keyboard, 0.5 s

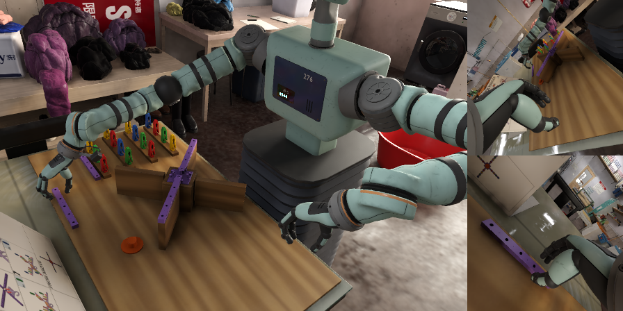R -421 663 740, 0 100 0, -78 0 -62, 30, tips 13 18 104, 17 61 105, 3 60 105. L 174 476 446, 0 100 0, 85 0 -53, 31, tips 12 -18 104, 18 -61 105, 4 -62 105. Base. Camera 703, 5 55 83, 100 -9 0

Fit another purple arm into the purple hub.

R> f16 x15 thumb 0 5 0 index 0 -6 0 middle 0 -8 -1
